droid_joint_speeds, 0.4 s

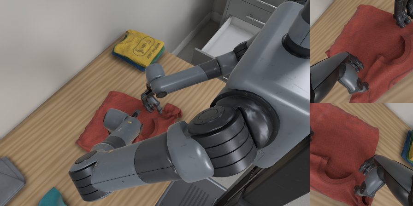R joints 13 20 -52 81 21 -74 56, 402 -90 838, -57 6 -82, 81 -11 -58, 44, tips 17 17 123, 26 77 125, 6 77 124, -15 77 121. L joints 44 40 -97 88 48 -50 70, 394 125 834, -58 5 -81, -81 9 58, 43, tips 17 -17 124, 26 -77 125, 6 -77 125, -15 -77 121. Torso joints 901. Base. Camera 79 460 1864, 28 -47 -83, -82 -57 4

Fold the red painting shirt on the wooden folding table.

[-0.04, -0.03, -0.03, -0.07, -0.05, 0.08, 0.05, 0.54, 0.000, 0.000, 0.000, 0.000, 0.000, 0.000, 0.000, 0.000, 0.000, 0.000, 0.000, 0.000, -0.04, -0.04, -0.06, -0.06, -0.06, 0.06, 0.10, 0.55, 0.000, 0.000, 0.000, 0.000, 0.000, 0.000, 0.000, 0.000, 0.000, 0.000, 0.000, 0.000, -0.001, 0.000, 0.000, 0.000]
